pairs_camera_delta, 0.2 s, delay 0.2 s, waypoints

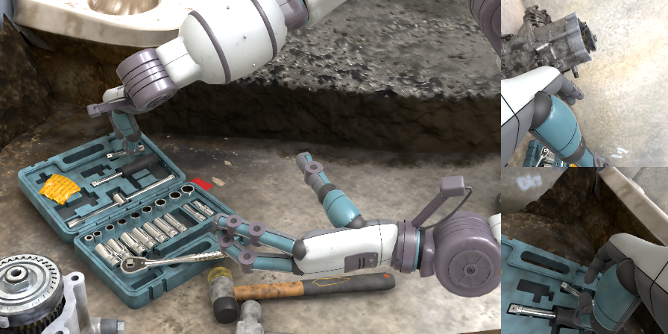R -252 -48 1387, -3 75 67, -43 -61 66, 8, tips 24 38 133, 27 79 135, 9 54 93. L 21 36 869, -68 -54 50, 73 -56 40, 119, tips 21 13 152, 30 -130 154, 6 -130 154. Camera 856, 3 -81 -58

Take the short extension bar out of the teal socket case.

R: position x=-2 y=+5 z=+3 rotation rx=+1.0 ry=+3.6 rz=+3.7 grip=-1 thumb thumb_x=+1 thumb_y=+0 thumb_z=-1 index index_x=+0 index_y=-1 index_z=-1 middle middle_x=+0 middle_y=+0 middle_z=+0 | L: position x=+0 y=+0 z=+0
